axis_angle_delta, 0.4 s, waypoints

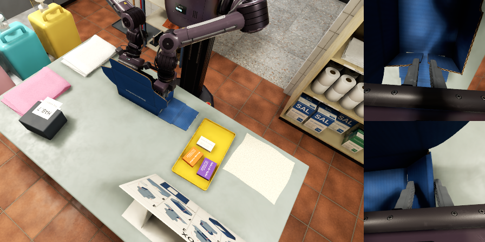R 507 -90 918, 52 5 -85, -2 -100 -7, 36. L 502 109 934, 4 -1 -100, -100 2 -4, 19. Base. Camera 1046 427 1749, -49 -19 -85, -49 86 9

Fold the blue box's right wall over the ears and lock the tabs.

right position: 0.1 0.0 -3.3; rotation: -0.99 0.10 -0.02 4.0; gripper: 0.0
left position: 0.0 0.2 -1.3; rotation: 0.41 0.91 -0.09 0.7; gripper: 2.2
base: 0.0 0.0 0.0
